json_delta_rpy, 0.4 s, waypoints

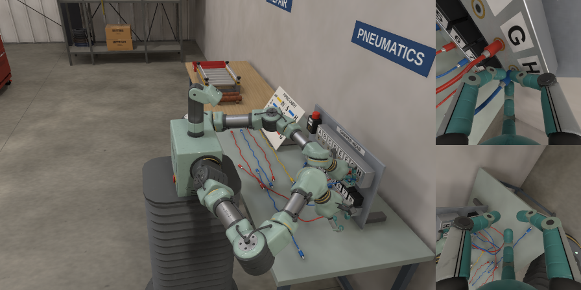R 450 -432 328, 61 0 -79, -79 0 -61, 32, tips 0 -24 146, 21 12 147, -20 12 147. L 689 -143 256, 81 3 -58, 58 2 81, 10, tips 0 11 143, 12 -6 144, -14 -6 144. Base. Camera -152 -1137 1112, 20 83 -52, 98 -21 4

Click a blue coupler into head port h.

{"right": {"position": {"x": 0.5, "y": -0.3, "z": -0.3}, "rotation": {"roll": -0.1, "pitch": -0.6, "yaw": 0.0}, "thumb": {"thumb_x": 0.0, "thumb_y": -0.4, "thumb_z": 0.7}, "index": {"index_x": -0.3, "index_y": -0.2, "index_z": -0.1}, "middle": {"middle_x": 0.2, "middle_y": -0.8, "middle_z": 0.2}}, "left": {"position": {"x": 11.3, "y": 0.3, "z": -0.7}, "rotation": {"roll": 0.0, "pitch": 0.0, "yaw": 0.5}, "grip": 0.00, "thumb": {"thumb_x": 0.0, "thumb_y": -5.4, "thumb_z": -2.9}, "index": {"index_x": -23.5, "index_y": 5.0, "index_z": -13.5}, "middle": {"middle_x": 26.0, "middle_y": 9.0, "middle_z": -17.5}}, "base": {"forward": 0.1, "left": -0.1, "turn_left": 0.0}}
